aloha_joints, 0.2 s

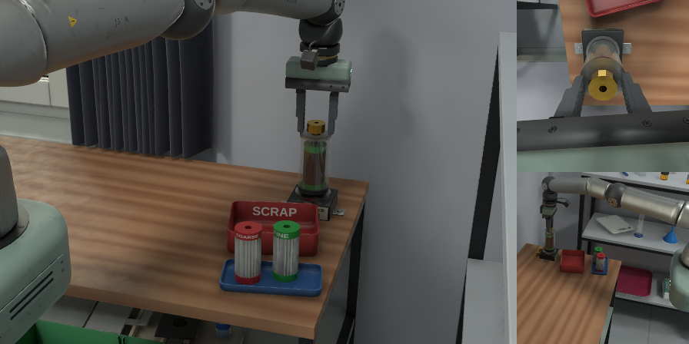R joints 15 83 -20 22 21 76 152, 741 -237 869, 0 0 -100, -9 100 0, 44. Torso joints 580. Base. Camera -535 -497 1336, 88 25 -40, 28 -96 2
[0.261, 1.444, -0.354, 0.391, 0.363, 1.330, 2.651, 0.40, 0.580, 0.000, 0.000, 0.000]

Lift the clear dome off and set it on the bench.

[0.264, 1.453, -0.355, 0.368, 0.363, 1.341, 2.656, 0.07, 0.580, 0.000, 0.000, 0.000]
